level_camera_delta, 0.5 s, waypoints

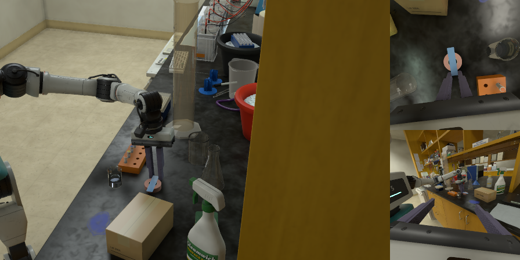R -633 722 899, 76 17 62, 57 25 -78, 128. L -95 919 1220, 7 99 -9, -98 9 19, 19. Camera 935, 2 52 85, 100 -3 0

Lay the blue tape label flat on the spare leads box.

R500500500 L497484494477496504494
